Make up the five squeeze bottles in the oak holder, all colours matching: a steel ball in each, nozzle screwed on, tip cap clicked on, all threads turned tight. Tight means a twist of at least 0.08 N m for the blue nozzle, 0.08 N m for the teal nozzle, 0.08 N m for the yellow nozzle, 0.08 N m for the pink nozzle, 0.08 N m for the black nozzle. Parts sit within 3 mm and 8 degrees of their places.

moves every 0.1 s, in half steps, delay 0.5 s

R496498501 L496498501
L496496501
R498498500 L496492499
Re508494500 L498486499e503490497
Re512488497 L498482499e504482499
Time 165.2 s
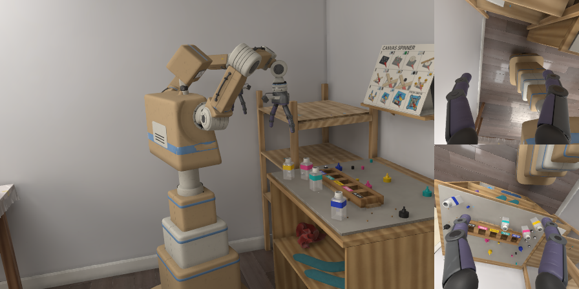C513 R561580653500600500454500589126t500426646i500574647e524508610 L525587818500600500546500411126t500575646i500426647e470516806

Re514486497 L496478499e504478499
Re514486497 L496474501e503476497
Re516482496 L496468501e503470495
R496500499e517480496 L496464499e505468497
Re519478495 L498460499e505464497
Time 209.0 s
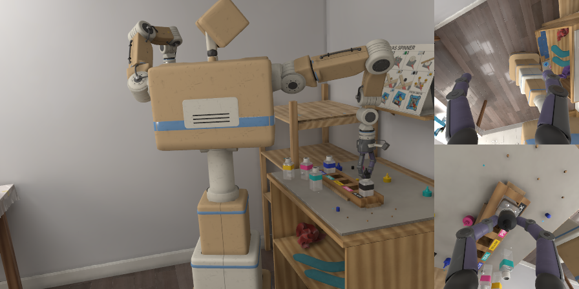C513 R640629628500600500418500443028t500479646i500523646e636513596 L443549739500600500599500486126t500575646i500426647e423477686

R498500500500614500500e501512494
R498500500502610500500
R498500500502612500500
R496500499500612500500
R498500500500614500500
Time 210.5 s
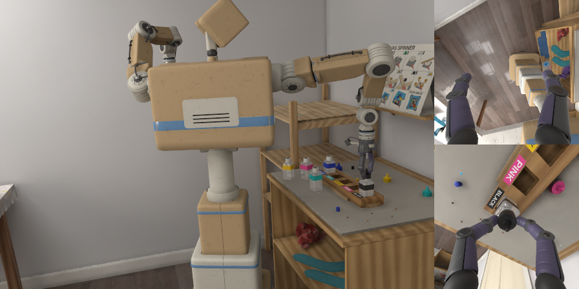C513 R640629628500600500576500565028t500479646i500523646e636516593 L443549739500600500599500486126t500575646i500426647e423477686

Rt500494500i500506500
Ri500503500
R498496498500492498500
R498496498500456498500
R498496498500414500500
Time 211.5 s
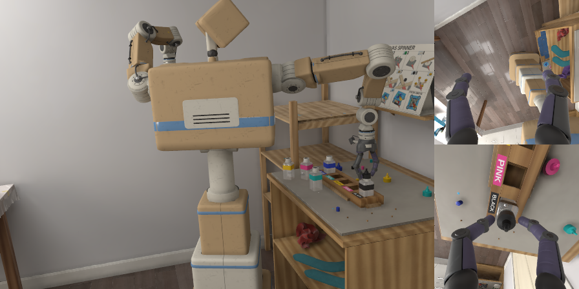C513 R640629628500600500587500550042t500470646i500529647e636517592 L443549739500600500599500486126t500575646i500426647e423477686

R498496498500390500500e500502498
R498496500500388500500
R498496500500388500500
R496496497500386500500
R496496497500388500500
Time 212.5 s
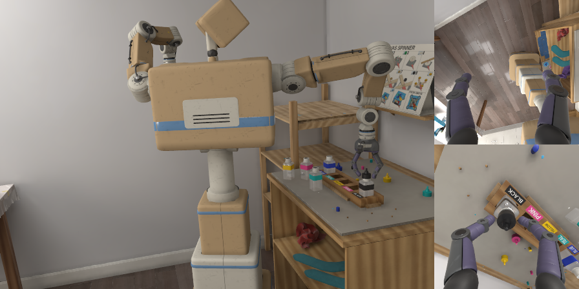C513 R640629628500600500417500556042t500470646i500529647e636515594 L443549739500600500599500486126t500575646i500426647e423477686

R496496497500388500500e500502498
R496496497500390500500
R498498498500388500500
R498498498500388500500
R498496498500398500500t500505500i500495500
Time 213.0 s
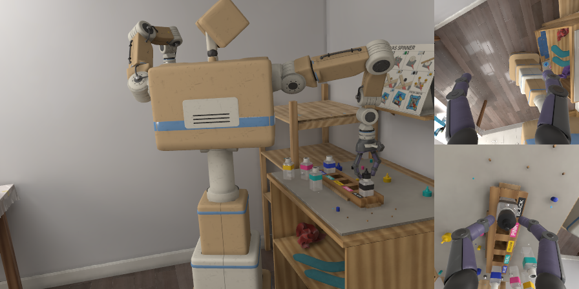C513 R640629628500600500409500458042t500470646i500529647e636514595 L443549739500600500599500486126t500575646i500426647e423477686

R498496498500434498500
R496498497500474498500t500506500i500495500
Rt500506500i500495500
Rt500506500i500495500
R498498498t500503499i500497499
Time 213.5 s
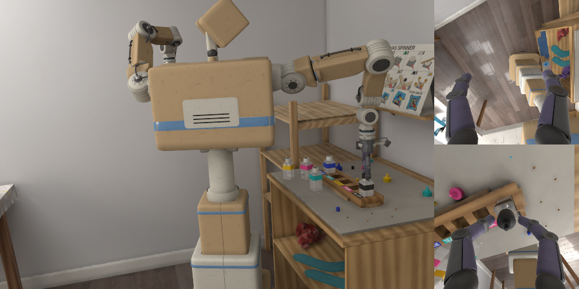C513 R640629628500600500487500401042t500470646i500529647e636513596 L443549739500600500599500486126t500575646i500426647e423477686

Rt500507497i500488496
R498498498500508500500t500512495i500480493
R498498498500544500500t500514495i500478492
R498498498500586500500t500514495
R498498498500606500500
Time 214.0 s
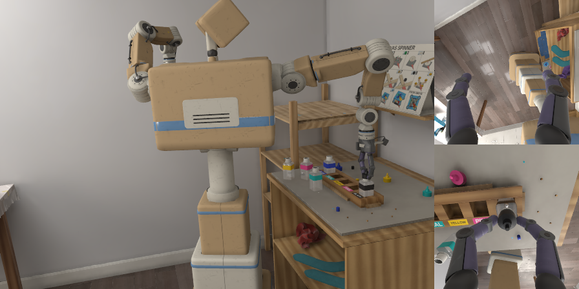C513 R640629628501600500507500400030t500477647i500524647e636513596 L443549739500600500599500486126t500575646i500426647e423477686

R496498497500612500500
R496498499500612500500
R498498500502614500500
R498498500502614500500e500510490
R498496498500614500500
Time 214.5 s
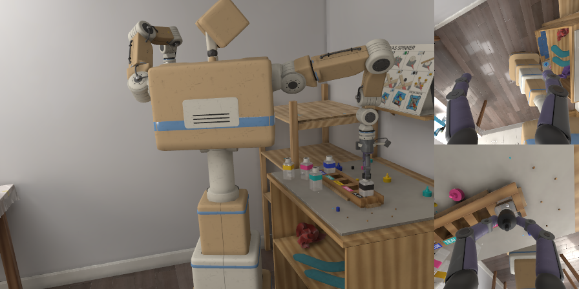C513 R640629628500600500466500406028t500478646i500522646e636513596 L443549739500600500599500486126t500575646i500426647e423477686

R498498498500610500500
R498498498500610500500
R498496500500612500500
R498498500500614500500
R496498497500610500500
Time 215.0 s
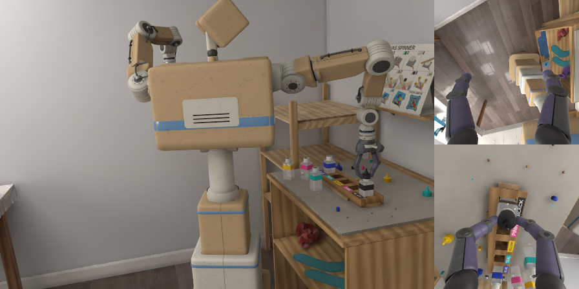C513 R640629628500600501402500480028t500478646i500522646e636514595 L443549739500600500599500486126t500575646i500426647e423477686

R496498497500612500500
R498498498500612500500
R498498498500614500500
R498498498500612500500
R498498500500612500500e499510492
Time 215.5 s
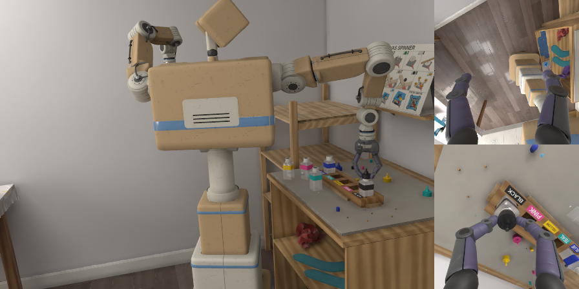C513 R640629628500600500432500573028t500478646i500522646e636515594 L443549739500600500599500486126t500575646i500426647e423477686

R498496500500612500500
R498496498500612500500
R498498498500610500500
R496498499500602500500t500511497i500484495
R496496499500566498500t500504499i500494499
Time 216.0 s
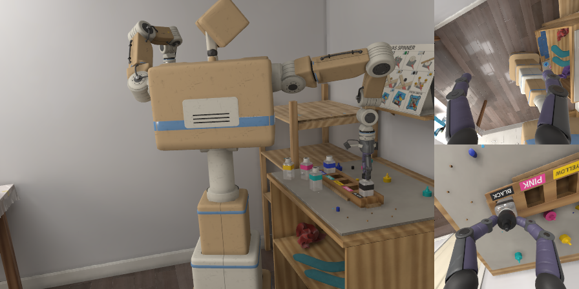C513 R640629628500600500527500596028t500478646i500522646e636516594 L443549739500600500599500486126t500575646i500426647e423477686

R498494498t500499500i500501500
R498494498500504500500t500497500i500503500
Rt500495500i500505500
hold
Ri500502500
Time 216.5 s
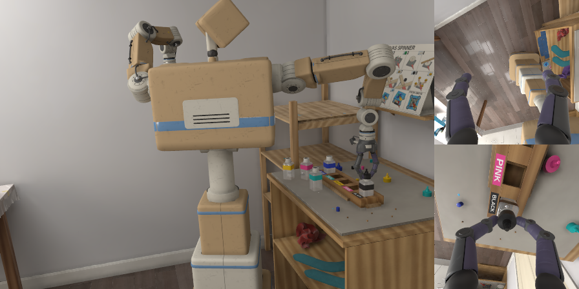C513 R640630628500600500594500533028t500478646i500522646e636517592 L443549739500600500599500486126t500575646i500426647e423477686

Rt500498500i500501500
hold
R498498498500476500500i500501500
R498498498500432500500
R498496498500400500500
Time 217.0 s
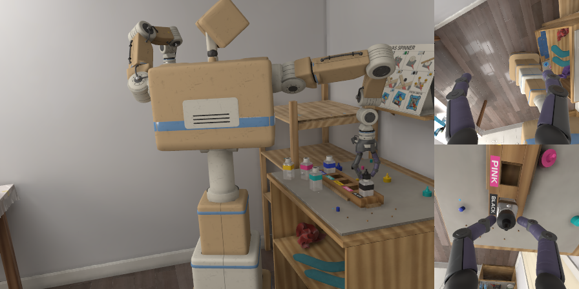C513 R640629628500600500596500529038t500473646i500527647e636517592 L443549739500600500599500486126t500575646i500426647e423477686

R496496499502390500500
R496496499502386500500
R498498498500388500500
R498498498500386500500e502504502
R498498498500386500500
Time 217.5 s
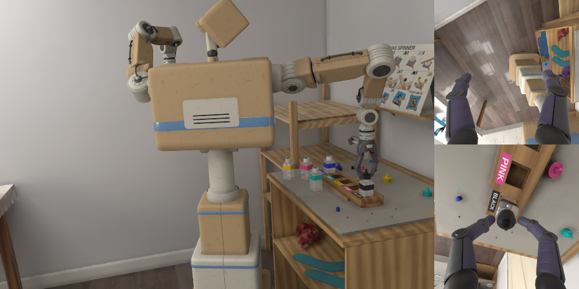C513 R640629628500600499582500557041t500471646i500528647e636517593 L443549739500600500599500486126t500575646i500426647e423477686

R498496500500390498500
R498496500500390498500
R498496498500386500500
R498496498500386500500
R496498497500386500500
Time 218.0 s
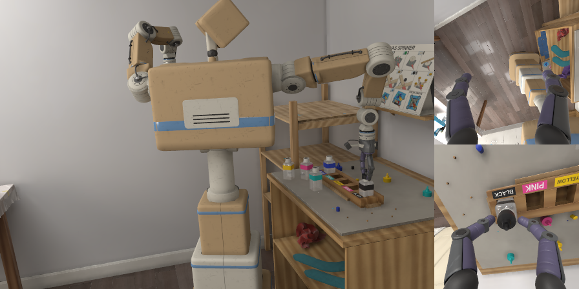C513 R640629628500600500492500600041t500471646i500528647e636516593 L443549739500600500599500486126t500575646i500426647e423477686

R496498497500388500500
R498496500500386500500
R498496498500388498500e500502498
R498496498500388498500
R498498498500390500500
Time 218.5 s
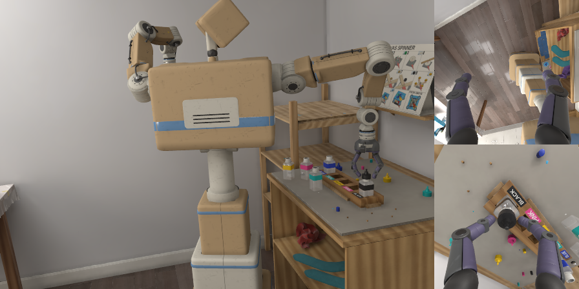C513 R640629628500600500411500546041t500471646i500528647e636515594 L443549739500600500599500486126t500575646i500426647e423477686

R496498497500388500500
R498496500500386500500
R498496500500388500500
R498498498500386500500
R498498498500412498500t500505500i500495500
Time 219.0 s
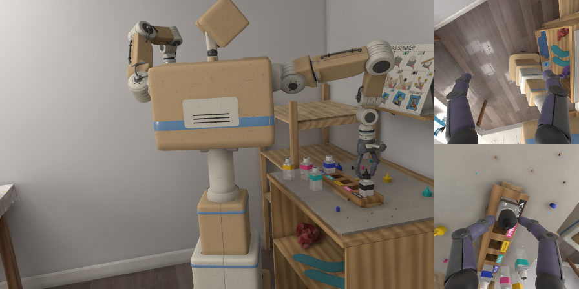C513 R640629628500600500415500448041t500471646i500528647e636514595 L443549739500600500599500486126t500575646i500426647e423477686

R498498498500456498500
Rt500505500i500495500
Rt500505500i500495500
Rt500501500i500499500
Rt500506498i500492497
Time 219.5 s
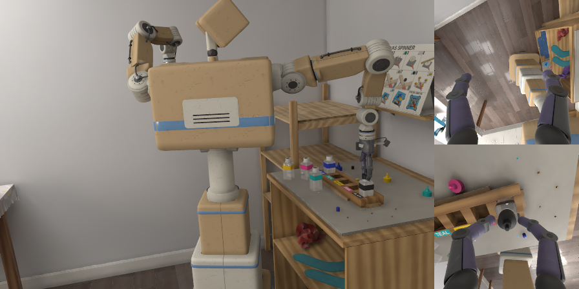C513 R640629628500600500500500400041t500471646i500528647e637513597 L443549739500600500599500486126t500575646i500426647e423477686

Rt500511496i500484494
R498498498500524500500t500515495i500478492
R498498500500568500500t500514495
R496498499502600500500t500514495
R496498497502610500500
R498498498500612500500e500510490
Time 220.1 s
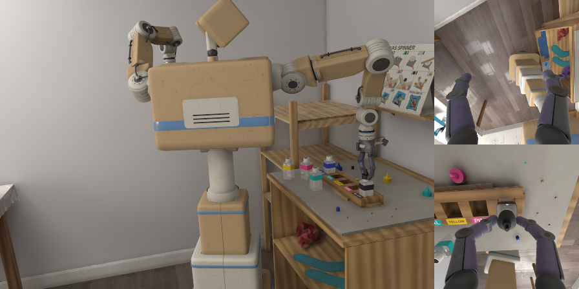C513 R640629628501600500511500401030t500477646i500523646e637513597 L443549739500600500599500486126t500575646i500426647e423477686

R498498498500612500500
R498498500500612500500
R498498500500614500500
R496498499500614500500
R496498497500612500500
